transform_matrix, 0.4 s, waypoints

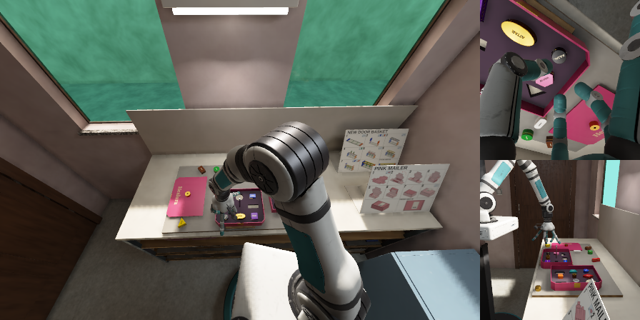R 334 346 142, 0 0 -100, 15 99 0, 40, tips 0 -28 147, 108 -35 134, 16 23 147, -16 23 147, -109 -35 132. Base. Camera 17 204 921, 64 13 -75, 20 -98 0
matrix: -0.989 0.148 0.004 0.334 0.148 0.989 0.004 0.346 -0.003 0.005 -1.000 0.142; gripper: 0.040; thumb: 0.000 -0.028 0.147; index: 0.108 -0.035 0.134; middle: 0.016 0.023 0.147; ring: -0.016 0.023 0.147; little: -0.109 -0.035 0.132
base: 0.000 0.000 0.000

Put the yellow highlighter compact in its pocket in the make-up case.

matrix: -0.722 0.692 0.000 0.324 0.692 0.722 0.000 0.345 0.000 0.000 -1.000 0.138; gripper: 0.041; index: 0.113 -0.037 0.129; ring: -0.017 0.023 0.147; little: -0.114 -0.036 0.128
